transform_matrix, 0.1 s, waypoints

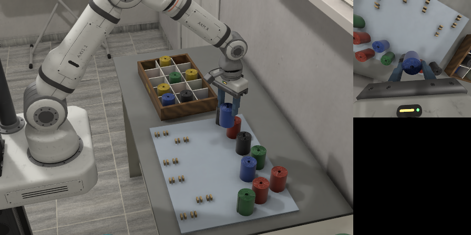R 610 14 969, 0 0 -100, -45 89 0, 49. Base. Camera 178 -1071 1804, 19 78 -60, 97 -24 -1
matrix: -0.892 -0.451 -0.002 0.610 -0.451 0.892 0.002 0.014 0.001 0.002 -1.000 0.969; gripper: 0.049
base: 0.000 0.000 0.000

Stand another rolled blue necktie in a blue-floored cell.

matrix: -0.888 -0.460 0.000 0.612 -0.460 0.888 -0.001 0.114 0.001 -0.001 -1.000 0.959; gripper: 0.047
